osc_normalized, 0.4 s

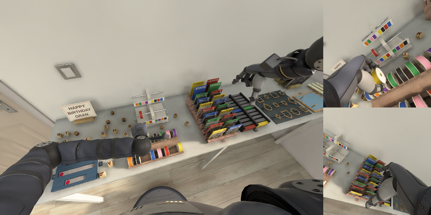R 411 -349 1208, 0 0 -100, 100 0 0, 72, tips 15 -12 123, 16 105 124, 6 43 74, -10 40 67, -21 39 59. L 443 47 903, 17 3 -99, -97 -15 -17, 30, tips 15 -15 124, 14 -76 125, 6 -44 63, -10 -41 56, -22 -41 51. Base. Camera 126 -10 1506, 64 -8 -77, -13 -99 0

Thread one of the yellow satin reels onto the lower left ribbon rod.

[0.000, 0.000, 0.000, 0.000, 0.000, 0.000, -0.49, 0.000, 0.000, 0.000, 0.000, 0.000, 0.000, 0.000, 0.000, 0.000, 0.000, 0.000, 0.000, 0.000, 0.000, 0.000, 0.453, 0.348, -0.028, 0.024, -0.183, -0.004, 0.68, 0.000, 0.000, 0.000, 0.000, 0.000, 0.000, 0.000, -0.008, -0.006, -0.002, -0.007, -0.006, -0.002, -0.006, -0.005, 0.000, 0.000, 0.000]
